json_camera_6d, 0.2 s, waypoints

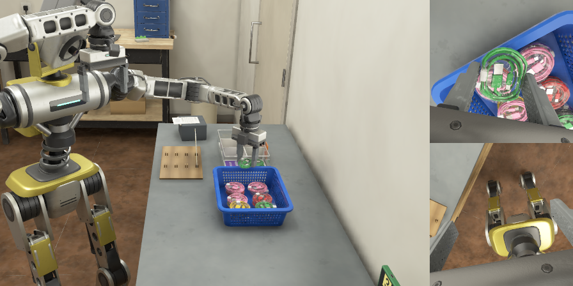R -297 -138 1219, -3 91 41, -69 28 -67, 110. L 112 62 1569, -4 91 41, 78 29 -56, 50. Base. Camera 805, 4 -91 -41
{"right": {"position": [-0.297, -0.138, 1.219], "rotation": [0.723, 0.307, -0.619, -0.690, 0.275, -0.669], "gripper": 0.110}, "left": {"position": [0.112, 0.062, 1.569], "rotation": [0.630, -0.295, 0.718, 0.776, 0.286, -0.563], "gripper": 0.050}, "base": [0.000, 0.000, 0.000]}

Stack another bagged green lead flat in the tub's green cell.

{"right": {"position": [-0.297, -0.138, 1.219], "rotation": [0.723, 0.307, -0.620, -0.690, 0.275, -0.669], "gripper": 0.110}, "left": {"position": [0.127, 0.042, 1.617], "rotation": [0.630, -0.296, 0.718, 0.775, 0.287, -0.562], "gripper": 0.050}, "base": [0.000, 0.000, 0.000]}
